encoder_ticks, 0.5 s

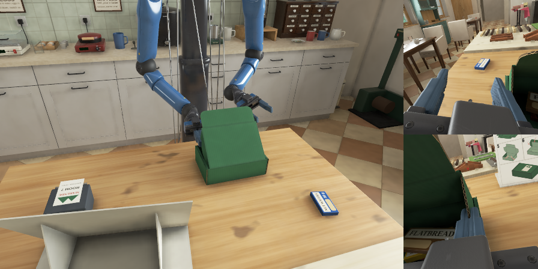R joints -37 -21 87 -108 -40 121, 448 -107 115, 99 -1 -12, -1 -100 -4, 2. L joints -44 -30 104 -94 -61 84, 399 179 184, 95 29 -8, 25 -90 -36, 70. Torso joints 771. Base. Camera 1283 -341 683, -82 23 -52, 26 97 2
1628,1814,3040,816,1598,3420,2,1550,1707,3236,984,1358,3006,70,771,0,0,2048

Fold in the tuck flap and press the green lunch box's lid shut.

1629,1815,3038,816,1598,3423,0,1564,1793,3440,1200,1113,2382,70,771,0,0,2048
